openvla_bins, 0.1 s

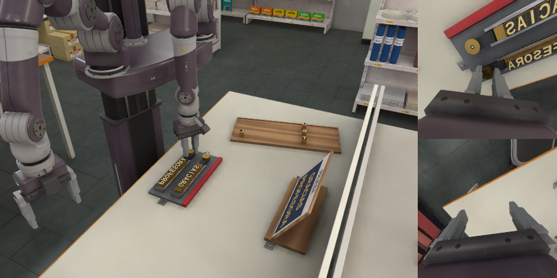R -352 159 798, 2 82 57, 68 -43 59, 94. L -64 40 1206, 2 82 57, -89 27 -37, 25. Base. Camera 751, -2 -82 -57

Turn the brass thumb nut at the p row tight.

128 128 128 128 128 128 255 128 128 128 128 139 136 46 128 128 128
